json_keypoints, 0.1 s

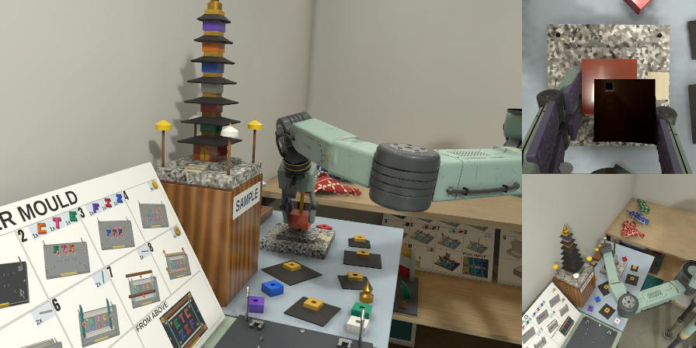R 715 -27 83, 6 -42 -91, -99 -16 1, 49. Base. Camera 300 1048 427, 43 -88 -21, -89 -45 5
{"arm": {"points": [708.0, 23.1, 192.2, 749.4, -21.2, 83.0, 681.2, -32.6, 83.7]}, "base": [0.0, 0.0, 0.000]}

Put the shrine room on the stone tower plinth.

{"arm": {"points": [707.8, 23.0, 179.4, 744.6, -21.9, 70.3, 685.9, -31.8, 70.8]}, "base": [0.1, 0.1, 0.000]}
